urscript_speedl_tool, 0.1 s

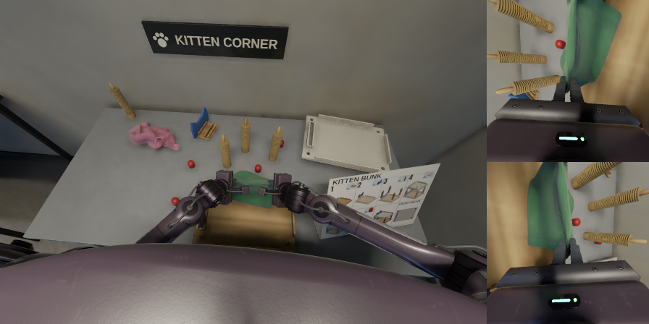R 109 700 328, -23 78 59, 5 -59 81, 9. L -40 700 336, 27 79 56, -5 59 -81, 8. Base. Camera 878, 0 85 52, 100 0 0

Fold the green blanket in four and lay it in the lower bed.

speedl(in_tool([-0.006, -0.095, 0.012, 0.00, 0.00, 0.00]), a=5) # right
rq_move(240) # right
speedl(in_tool([0.005, 0.099, -0.006, 0.11, 0.05, -0.03]), a=5) # left
rq_move(242) # left
set_base([0.000, 0.000, 0.00])
